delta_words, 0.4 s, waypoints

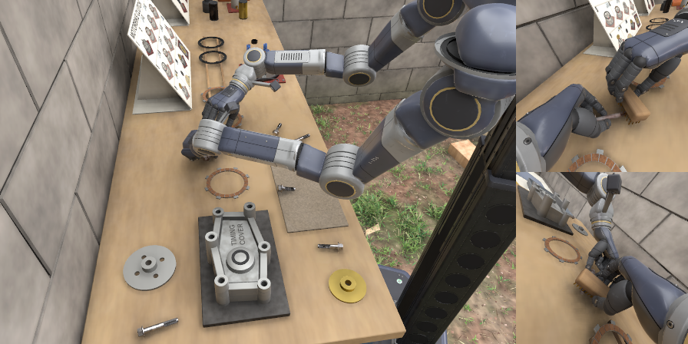R -103 677 888, -25 91 -34, -54 -42 -73, 26, tips 15 25 124, 21 66 125, 4 66 126, -13 65 121, -27 60 108. L -127 704 830, 27 89 37, 80 0 -60, 1, tips 17 -35 125, 16 -56 125, 7 -45 65, -10 -42 58, -22 -41 53. Base. Camera 718, 1 68 73, 100 -1 0

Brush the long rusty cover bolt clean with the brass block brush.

R right 22 up 1 near 16 tipaway 0 close 15t502531489i500482495m501490496r500496499l500500500 L right 2 tipaway 0 close 1t501493498i501506498m500500498r500499498l500499499 B500500500
